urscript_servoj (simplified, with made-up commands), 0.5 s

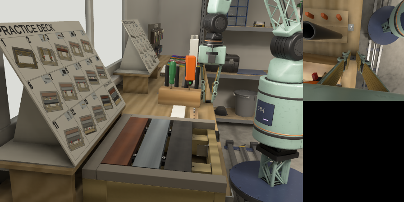R joints -1 27 143 2 10 -57, 493 7 30, 0 0 -100, -83 56 0, 23. Torso joints 17. Base. Camera 1232 1142 388, -35 -89 -28, -93 36 3
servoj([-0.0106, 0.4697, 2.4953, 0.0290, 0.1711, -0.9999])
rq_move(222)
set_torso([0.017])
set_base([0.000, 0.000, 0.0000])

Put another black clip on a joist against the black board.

servoj([-0.0697, 0.3497, 2.4146, 0.0119, 0.3691, -0.8300])
rq_move(255)
set_base([0.000, 0.000, 0.0001])
